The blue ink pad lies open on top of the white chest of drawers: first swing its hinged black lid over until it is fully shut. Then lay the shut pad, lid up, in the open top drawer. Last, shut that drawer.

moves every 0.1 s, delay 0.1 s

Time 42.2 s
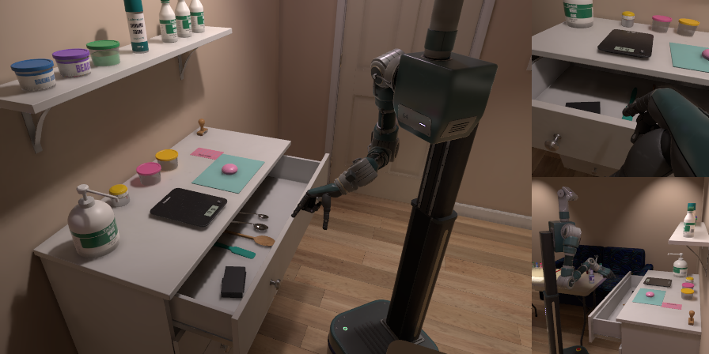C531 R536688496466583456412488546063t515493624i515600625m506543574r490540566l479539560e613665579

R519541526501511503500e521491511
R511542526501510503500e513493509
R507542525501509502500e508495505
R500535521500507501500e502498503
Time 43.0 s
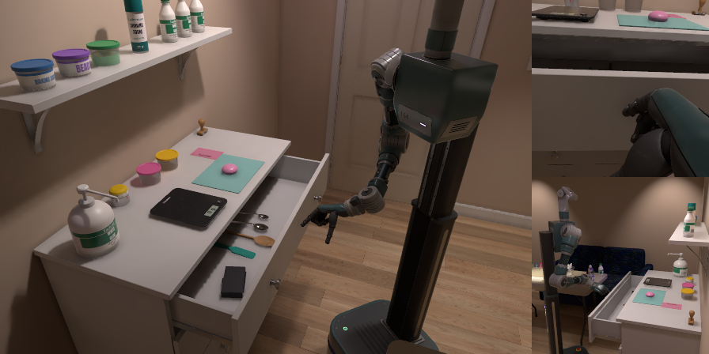C531 R542716515451580466426483565063t515493624i515600625m506543574r490540566l479539560e622660585

hold
R501500499500501500500
hold
hold
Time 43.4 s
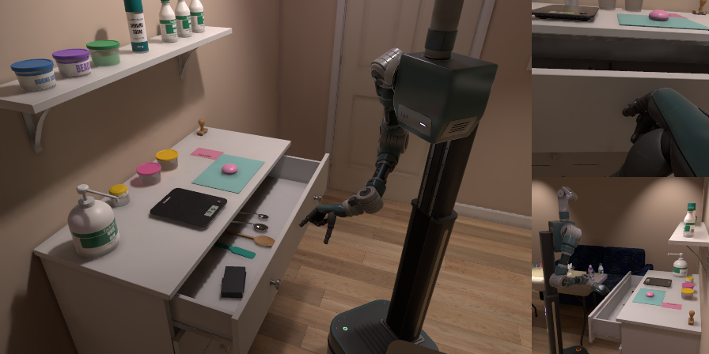C531 R541716515451581466426483565063t515493624i515600625m506543574r490540566l479539560e622660585

hold
R500500499
hold
R499501499
hold
R500500499
hold
R500500499
R494500501
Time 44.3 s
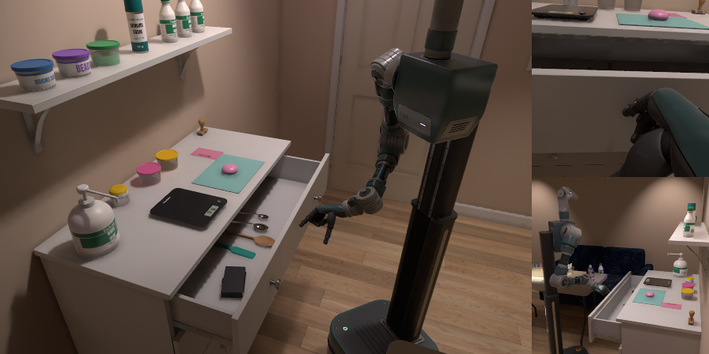C531 R541716515451581466426483566063t515493624i515600625m506543574r490540566l479539560e621661585

R488500504
R482500507
R476499509
R466500513i501509498
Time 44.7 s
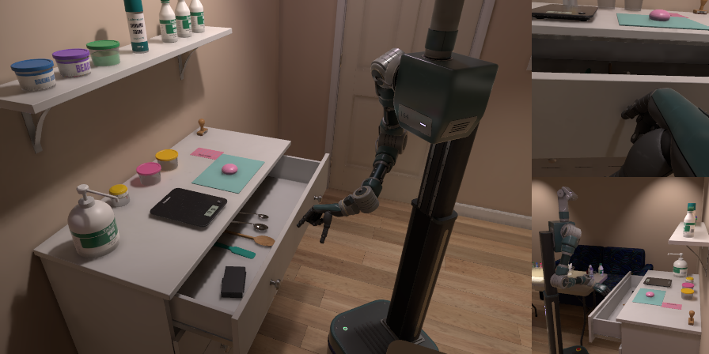C531 R537716517451581466426483565059t515493624i514592627m506543574r490540566l479539560e619661585

R456500515i502519496
R448500517i502532495e469503509
R444501518i503540493e466502509
R446500518i504543490e468501509
